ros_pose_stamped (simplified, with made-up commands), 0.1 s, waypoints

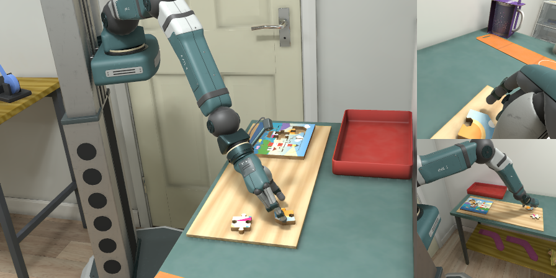R 441 -635 42, 53 -7 -84, -12 -99 1, 50, tips 15 2 124, 15 92 125, 6 43 74. Camera 304 -1659 699, -1 91 -42, 99 -4 -10
pose: {position: {x: 0.4409, y: -0.6355, z: 0.0415}, orientation: {x: 0.959, y: -0.055, z: 0.279, w: 0.023}}
gripper: {position: 0.0505}
thumb: {thumb_x: 0.0147, thumb_y: 0.0023, thumb_z: 0.1242}
index: {index_x: 0.0147, index_y: 0.0922, index_z: 0.1250}
middle: {middle_x: 0.0065, middle_y: 0.0433, middle_z: 0.0739}

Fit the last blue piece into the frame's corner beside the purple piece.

pose: {position: {x: 0.4399, y: -0.6366, z: 0.0413}, orientation: {x: 0.959, y: -0.050, z: 0.277, w: 0.025}}
gripper: {position: 0.0501}
thumb: {thumb_x: 0.0147, thumb_y: 0.0019, thumb_z: 0.1242}
middle: {middle_x: 0.0065, middle_y: 0.0434, middle_z: 0.0736}
